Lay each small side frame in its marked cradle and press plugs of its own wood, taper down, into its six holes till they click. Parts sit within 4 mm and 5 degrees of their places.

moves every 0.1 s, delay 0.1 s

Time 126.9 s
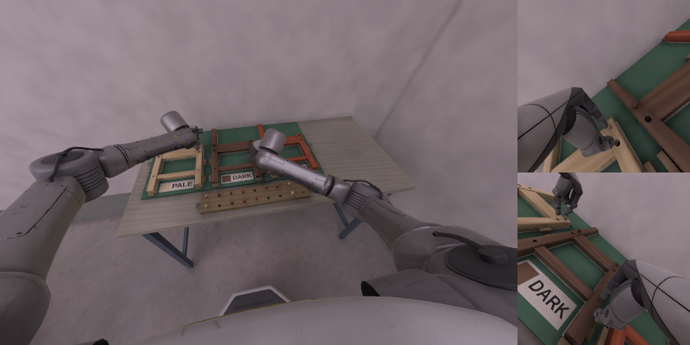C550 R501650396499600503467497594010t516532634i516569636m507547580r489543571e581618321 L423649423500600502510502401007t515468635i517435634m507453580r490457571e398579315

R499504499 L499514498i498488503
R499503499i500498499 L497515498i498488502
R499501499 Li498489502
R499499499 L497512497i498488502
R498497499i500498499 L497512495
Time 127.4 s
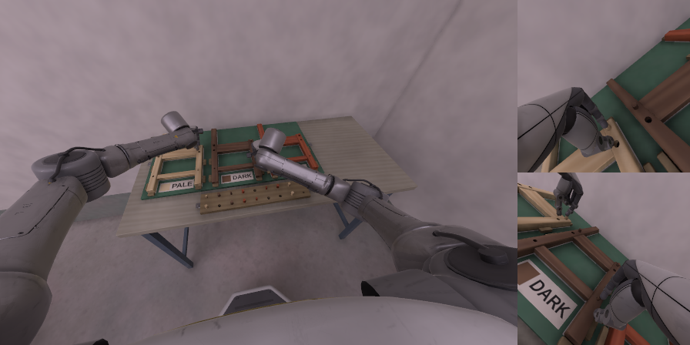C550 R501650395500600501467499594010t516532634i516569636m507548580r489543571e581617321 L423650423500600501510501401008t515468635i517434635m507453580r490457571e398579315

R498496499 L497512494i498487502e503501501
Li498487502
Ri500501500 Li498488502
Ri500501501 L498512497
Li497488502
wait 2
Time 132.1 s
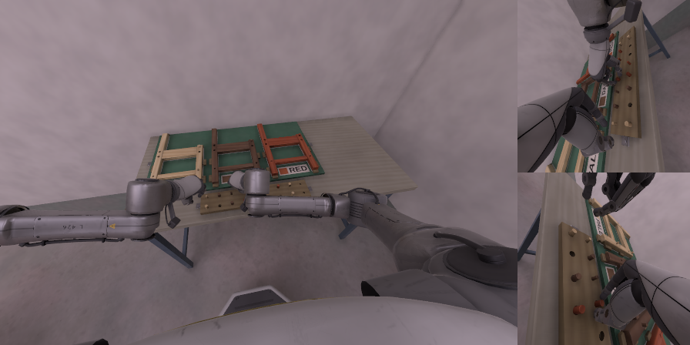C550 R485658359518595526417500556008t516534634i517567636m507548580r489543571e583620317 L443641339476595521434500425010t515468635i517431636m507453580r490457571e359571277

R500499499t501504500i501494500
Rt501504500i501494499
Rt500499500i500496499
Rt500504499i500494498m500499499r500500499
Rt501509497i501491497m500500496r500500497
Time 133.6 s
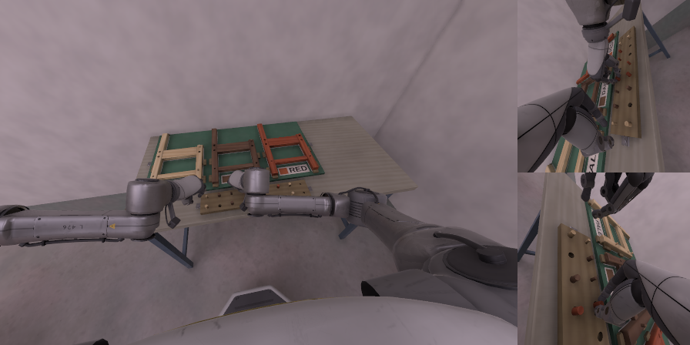C550 R485655359518595526417500556001t516537634i518560636m507548570r489545561e583620318 L443641339476595521434500425010t515468635i517431636m507453580r490457571e359571277

R504476504500503500500 L507500500
R508470510500504500500e501486513 L519500503500499501500
R516472522500506500500e507482514 L532501505500498501500
R525481533500508500500 L543502507500498500500
R531489541500508500500 L549502508500497500500
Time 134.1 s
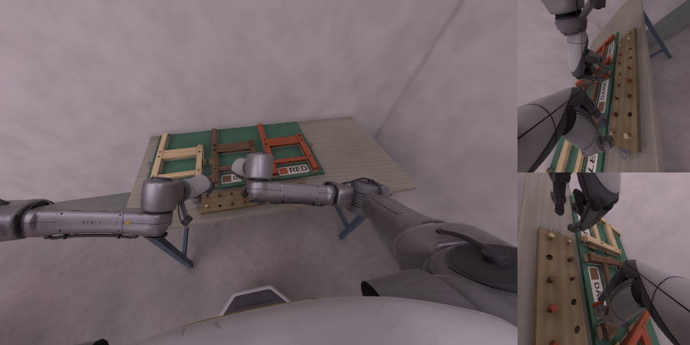C550 R490644366520595525422500562001t516537634i518560636m507549568r489546561e584615322 L452642341475595520435499424010t515468635i517431636m507453580r490457571e364575284

R532492543500508500500 L553501508500497500500e544520542
R533493544500508500500 L554501508500497500500e548517541
R533494543501508500500 L554501508501497500500e550516537
R532494543501508500500 L554502508501497500500
R531494543501509500500 L554502509501497500500
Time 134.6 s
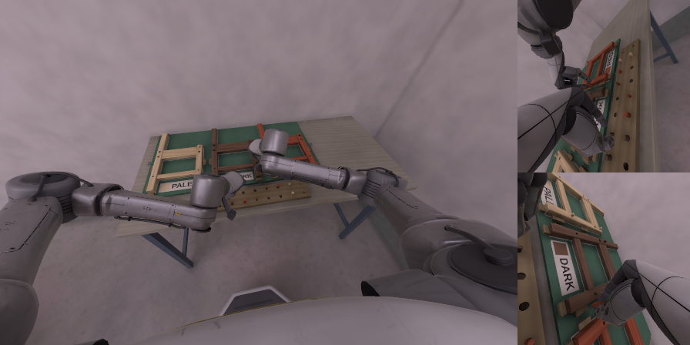C550 R506641388523595521432500573001t516537634i518560636m507549568r489546561e592607325 L479643345474595519440499420010t515468635i517431636m507453580r490457571e386585304

R531494543501509500500 L553502508500497500500
R531494542501508500500 L553502508500497500500e553510521
R532493543501508500500 L553502508501497500500e556506519
R531493543501508500500 L553502508501497500500e555507514
R531494543501508500500 L553501508501497499500e554506510
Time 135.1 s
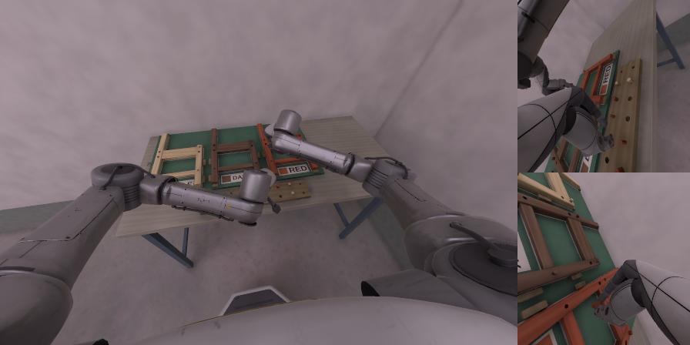C550 R524638413526595517445500583001t516538634i518560636m507549568r489546561e594599329 L510645351472595517445499416010t515468635i517431636m507453580r490457571e421592317

R530494542501508500500 L552501508500497499500e554504507
R531493542501508500500 L550503508501497499500e552503504
R530493543501508500500 L547507508501497499500e550504500
R529494542501508499500 L537512506501498499500e540505497
R528494540501508499500 L524517504501499499500
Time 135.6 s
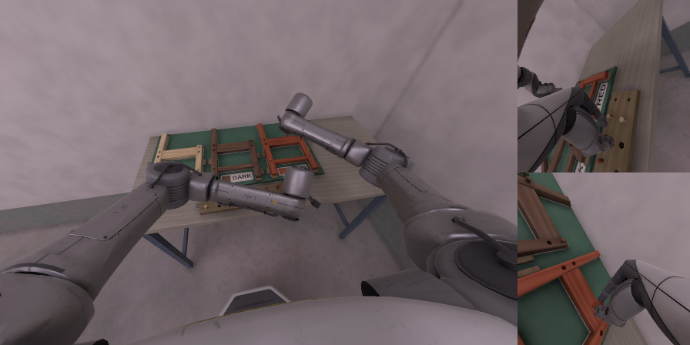C550 R539636434528595513456500590001t516538634i518560636m507549568r489546561e590593333 L533648355472595515450499413010t515468635i517431636m507453580r490457571e443594319

R524496534501507499500 L511518502
R518498526501505500500 L503516500
R511502516501503500500 L500513499
R505504508 L500510500
R501504501501500499500 L500506499
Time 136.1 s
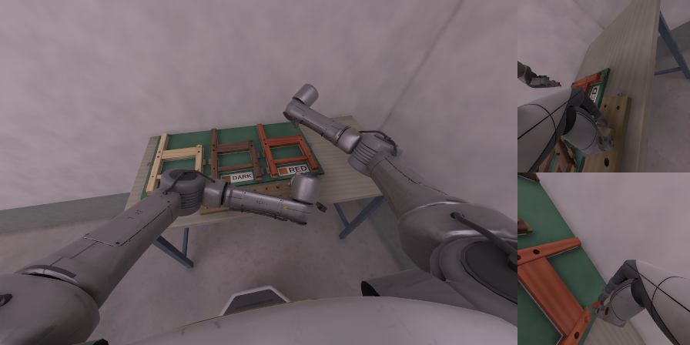C550 R550635448529595511465500594001t516538634i518560636m507549568r489546561e582587339 L538656356472595515450499413010t515468635i517431636m507453580r490457571e452597317

R499502499
R499500498
hold
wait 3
R498498497 L498499499
R497497497 L497499499
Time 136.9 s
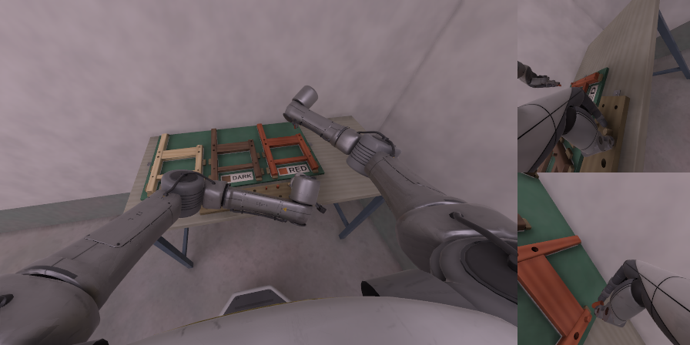C550 R550637449530595511465500594001t516538634i518560636m507549568r489546561e581588339 L538658356472595516450500413010t515468635i517431636m507453580r490457571e452598316

hold
hold
hold
Lt500498500i500502500
L500498499t501495500i500505500
Lt501494500i500506500
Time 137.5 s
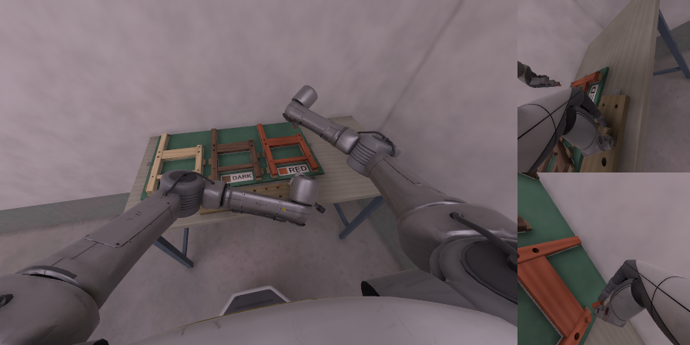C550 R550636449530595511465500594001t516538634i518560636m507549568r489546561e581588339 L538658356472595516450500413006t516466635i517433636m507453580r490457571e451598316

Lt501494500i501506500
L500499499t501495500i501506500
Lt500498499i500502499
Lt501494498i501506498m500500499r500500499
Lt501491496i502509496m500500496r500500497
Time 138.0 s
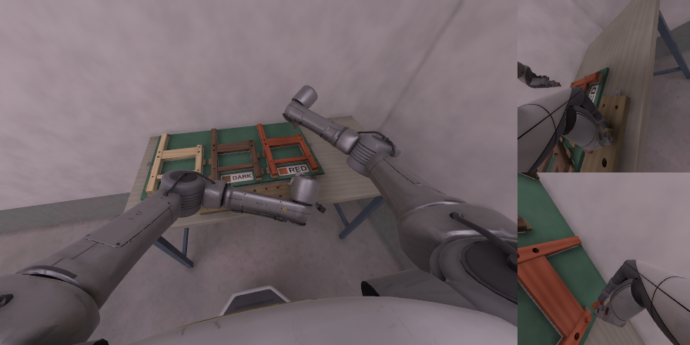C550 R550636449530595511465500594001t516538634i518560636m507549568r489546561e581588339 L538657356472595516450500413000t516462635i517437636m507453580r490457571e451598316

Lt501491497
Lt501491497i501509497m500500496r500500497
Lt501491498m500500497r500500497
Rt503508498r500501499 Lt501491498m500500497r500500497
Rt503508498 Lt501491498m500500497r500500497
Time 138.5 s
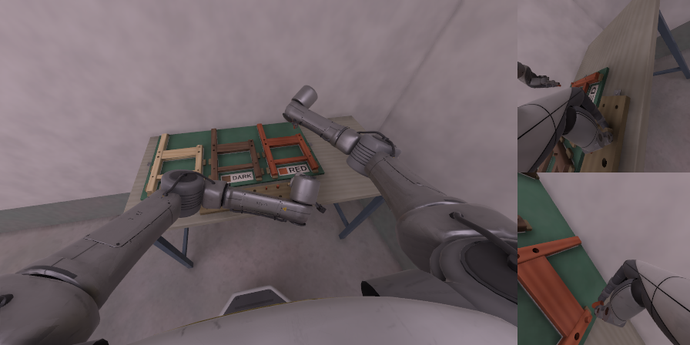C550 R550636449530595511465500594001t516537634i518560636m507549568r489546560e581588339 L538657356472595516450500413000t517461634i517438635m507453574r490457566e451598316

Rt503509498
Rt503509497 L499495499t501491497m500500497r500499497
Rt503509497 L499490499500499500500
Rt503508497 L498483499t501492497m500500497
Rt503508498 L496476500500499500500t501492497m500499498r499499499e498488507
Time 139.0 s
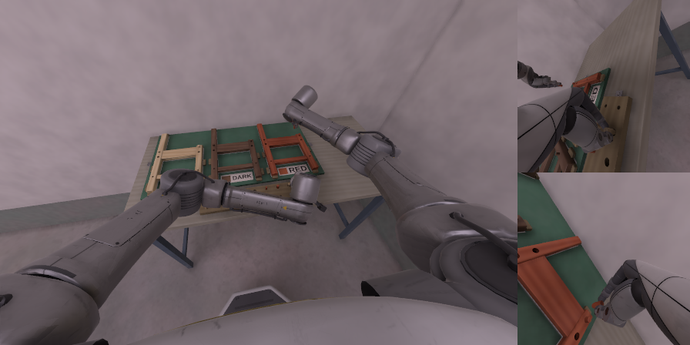C550 R550636449530595511465500594001t516538634i518560636m507549568r489547560e581588339 L538654356472595515451500413000t517461634i517438635m507453570r490456562e451597317

Rt503508498 L487471507500498500500e490483510
Rt503509498i500491497 L476469513500497500500
Rt503509498 L463477520500496500500t501491498m500499499r500498499
Rt503509497 L454487525500496500500
Rt503509497 L450494527500496500500
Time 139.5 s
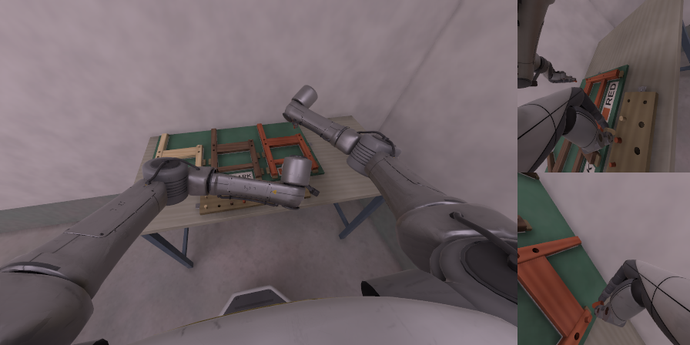C550 R550636449529595511465500594001t516538634i517561636m507549568r489547560e581588339 L526642362472595514455500411000t517461634i517438635m507451568r489454561e443591320

Rt503508498 L450494528500496500500e463491501
Rt503508498 L451494527500495501500e465489500
Rt503508498 L451493527500495501500e467489498
Rt503509498 L451494527500496500500e467491496
Rt503509498 L450494528500496500500e468491495
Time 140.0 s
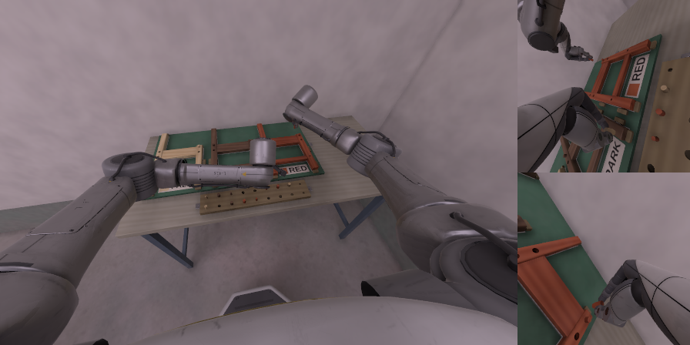C550 R550636449529595511465500594001t516538634i517561636m507549568r489547560e581588339 L498640379470595511463499407000t517461634i517438635m507451568r489453560e420586320

Rt503509497 L450494528500496500500e471491495
Rt503508497 L450494527501496500500e472490494
Rt503508497 L451494527501496500500
Rt503508498 L450494527500495500500
Rt503508498 L451494527500495500500
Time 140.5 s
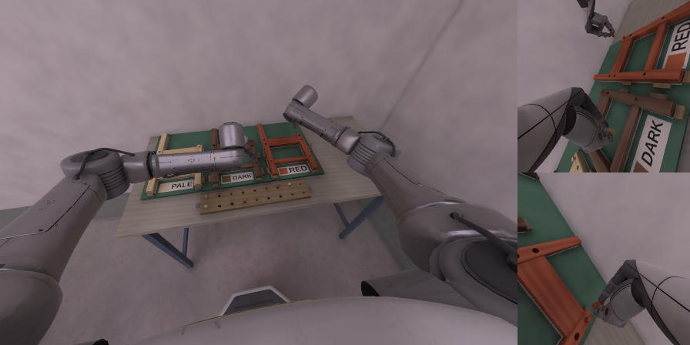C550 R550636449530595511465500594001t516538634i517561636m507549568r489547560e582588339 L475637392470595509469499405000t517461634i517438635m507451568r489453560e408582317

Rt503508498 L451494527501496500500
Rt503509498 L450494527501496500500e485490496
Rt503509498 L450494527501496500500
Rt503509498 L451493527501496500500
Rt503508498 L451494527500496500500
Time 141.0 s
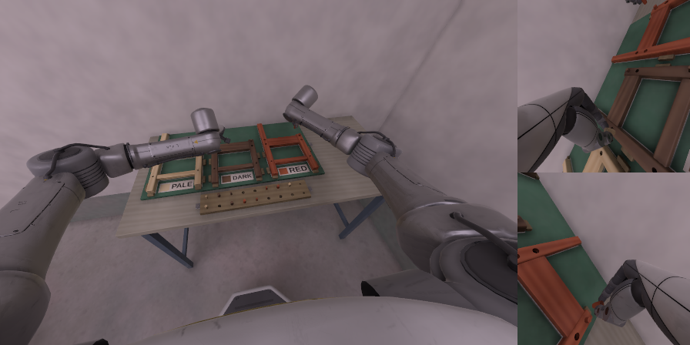C550 R550636448530595511465500594001t516538634i517561636m507549568r489547560e582588339 L450635407469595507476499403000t517461634i517438635m507451568r489453560e399577314

L453494526500496500500
L456494523501496500500
L465497518501497500500
L474501513501498501500e505497503
L486503507
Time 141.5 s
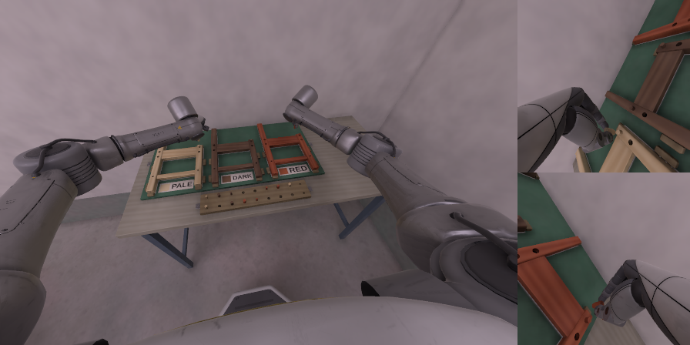C550 R550636448530595511465500594001t516538634i517561636m507549568r489547560e582588339 L428633419469595504483499402000t517461634i517438635m507451568r489453560e396574314

L495504502
L500503499
L500501499
hold
hold
hold
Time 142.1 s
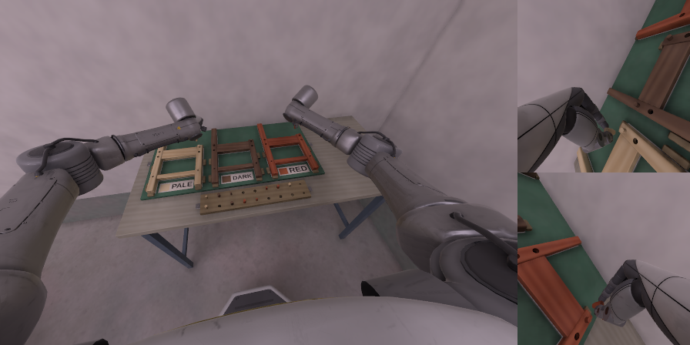C550 R550636448530595511465500594001t516538634i517561636m507549568r489547560e582588339 L426635421468595505483500401000t517461634i517438635m507451568r489453560e397574314

hold
L500499498
L501499498
hold
L500498498500500499500
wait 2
R506506494 L500508496501500500500
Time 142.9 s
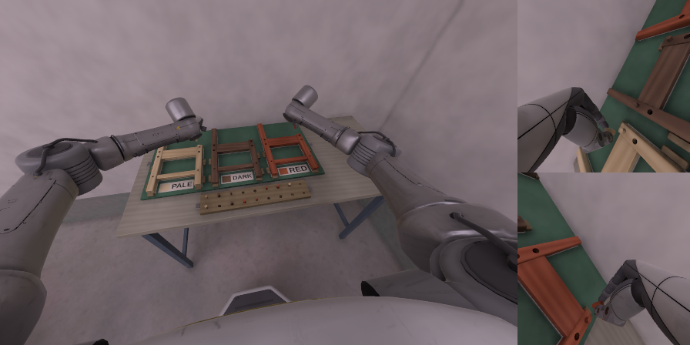C550 R550636448530595511465500594001t516538634i517561636m507549568r489547560e582588339 L426635421469595505483500401000t517461634i517438635m507451568r489453560e397574314

R514514489501500500500 L500516493
R520520485502500501500 L500523490502500500500
R522521484 L500524490503500499500
R518519486501500501500 L500521491
R512513490 L500515494
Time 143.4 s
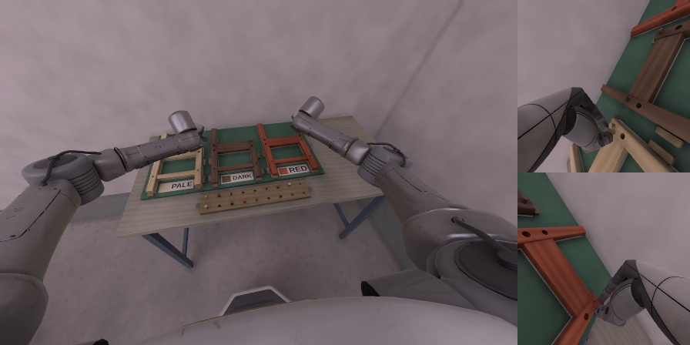C550 R558645443529595513465498594001t516538634i517561636m507549568r489547560e590593334 L426645417469595508483503401000t517461634i517438635m507451568r489453560e395580312

R506510494 L499511496501500500500
R502508497 L499509498
R500506499 L499506499
R501504500 L499504500
R501502499e496498503 L499503500
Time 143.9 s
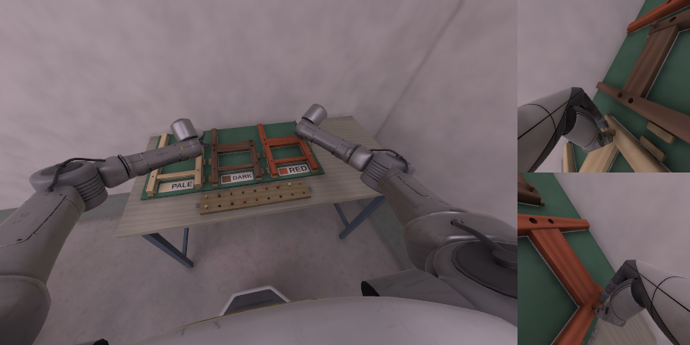C550 R561650442528595513465497594001t516538634i517561636m507549568r489547560e592597331 L426650417470595509483504402000t517461634i517438635m507451568r489453560e396584310

R500501498 L500502499
hold
R499500499
hold
hold
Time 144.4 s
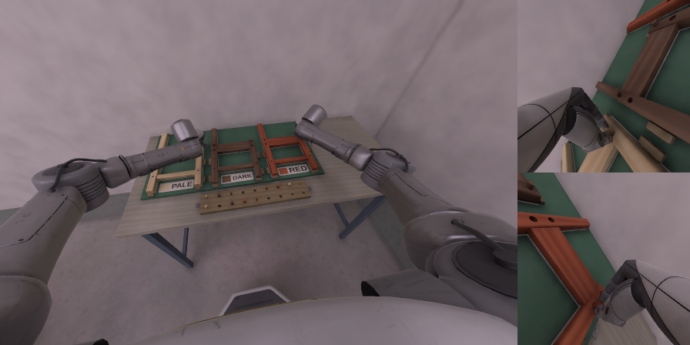C550 R561651442528595513465497594001t516538634i517561636m507549568r489547560e592596331 L425651417469595509483504402000t517461634i517438635m507451568r489453560e396585310

R500500499t502510497i502489497r500500501 L500501498t501490497i502511497
R500501498t502513495i502487495 L500502498t501487496i502514496
R500502498500502500500i502486495 L499502498500498500500t501487496i502514495
R500502499500505500500t502513496 L499503499500494500500t501487496
R500502500500511500500t502513496 L499503499500489500500t501487496e513503506
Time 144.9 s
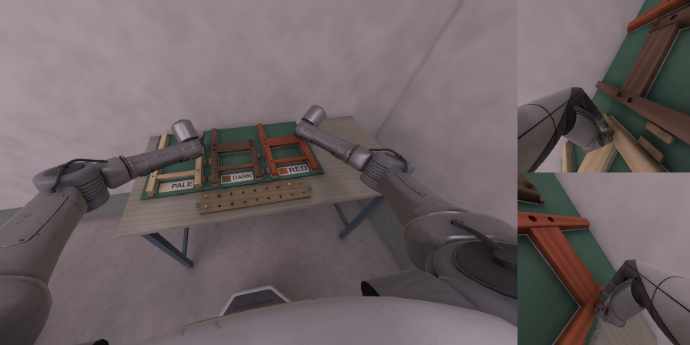C550 R561651442529595513467497594000t517538633i517560636m507549568r489547561e592597331 L425651417469595508485504401000t517461634i517438636m507451568r489453560e396585311

R500502500500517500500t502513496 L500502499500484500500t501487495
R500502500500519499500t502513496 L499502500500481500500t501486495
R499501500500518499500t502513496 L500502500500481500500t501486495
R500501499500512499500 L500502499500488500500t501487496
Lt501487496
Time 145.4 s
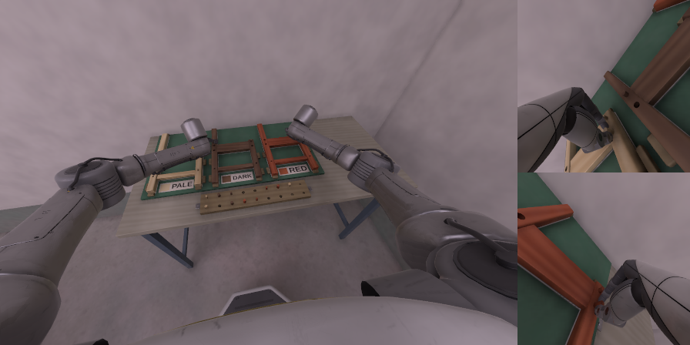C550 R561651442531595504495497600000t517538634i517560636m507549568r489547561e583598334 L425651417469595500514504401000t517461634i517439635m507451568r489453560e405587314

Lt501487496
Lt501486496
R500501498500499500500 L499502498499501500500t501487496
R500501498500492500500 L499502498499507500500t501487496
R500501498500485500500 L499502498500515500500t501487496
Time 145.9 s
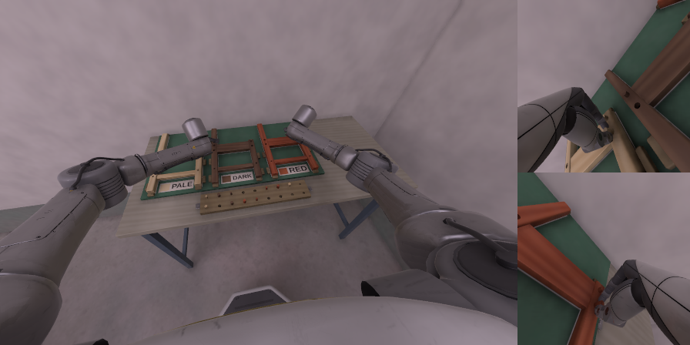C550 R561651442531595505494497600000t517538634i517560636m507549568r489547561e583598334 L425651417468595499513504401000t517461634i517439636m507451568r489453560e405587314

R500501497500481500500 L499503497500519500500t501487496
R500501497500481500500 L499502497500519500500t501487496
R501501498500488500500 L499501498500513500500t501487496
R501501499500495501500 Lt501487496
Lt501487496
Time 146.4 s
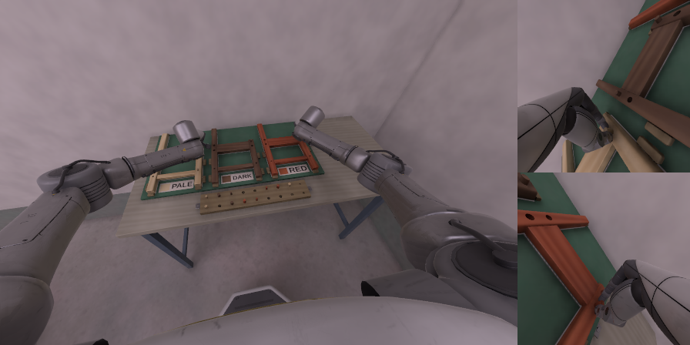C550 R561652442530595513468497595000t517539634i517561636m507549568r489547561e591598331 L425652417469595508486504401000t517461634i517438636m507451568r489453560e397586311

Lt501487496
Rt501509497i502489496 Lt501490497i502511496
R500500499t500503499i500496499 Lt500497499i500504499
R500499499t500499500i500501500 L499500499t500501500i500499500
hold
Ri500501500 Lt500501500i500499500
Rt500499500i500501500
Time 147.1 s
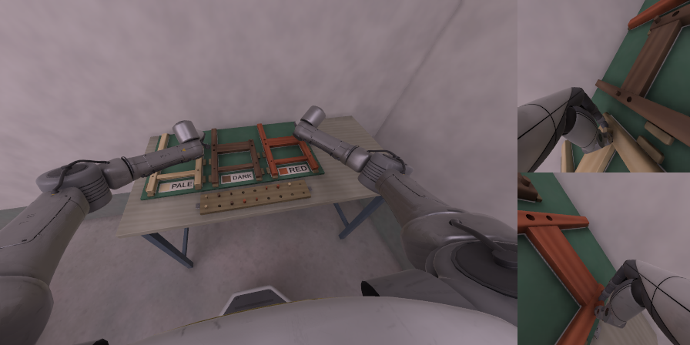C550 R561652442529595513468497595003t516537634i517562636m507549568r489547561e591598331 L425652417469595508486504401002t516462634i517437636m507451568r489453560e397586310

R500498498t500497500i500503500 Lt500503500i500497500
Rt499494500i499507499m500499503r500499503 Lt499506500i499494500m500501503r500501503
Rm500498505r500499506 L500498498t499505500m500501504r500503507
R500497499m500499508r500499506 L500496498500499499500t500502500m499501508r500503507e502496503
R500494499499502502500t500500501r500499505 L500494499500498497500i500500499m499501504r500502506
R500489499498505507500t500502500m500501504r500498504 L499489499499495493500i500501500m500500502r500500504
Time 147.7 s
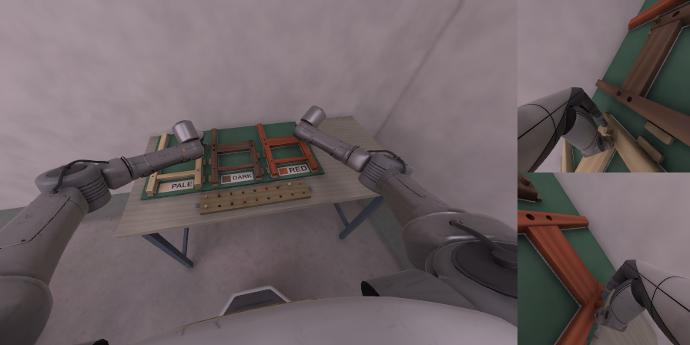C550 R561651442529595513468497595011t515531634i516569635m507547573r489545566e591598331 L425652417469595508487504401010t515468634i516430636m507452572r489456567e397585310

R500485498497508511500t500502500i500499500m500500502r500498504 L499486498498492488500m500500502r500500503
R501486495496510513500m500500502 L498486496498490486500
R503490491496511514500m500500502r500500501 L498491492498490486500m500500502
R504495489496511514500m500500502e507500497 L498496489498490486500m500500502
R504498489496509512500m500500502 L498498489498491487500m500500502
